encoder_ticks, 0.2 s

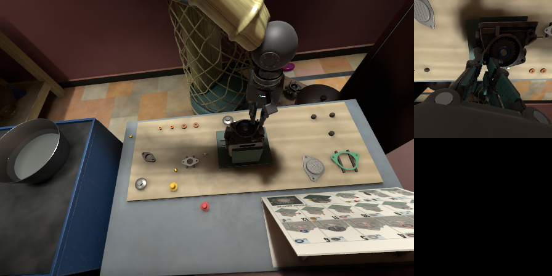R joints 146 54 5 109 112 51 86, 635 -524 177, 0 0 -100, -89 -46 0, 13. Torso joints 743. Camera 785 -843 670, -39 29 -87, 74 67 -10
3705,2668,2103,3285,3326,2627,3029,13,743

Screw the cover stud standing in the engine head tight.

3708,2707,2128,3288,3288,2663,2745,13,742
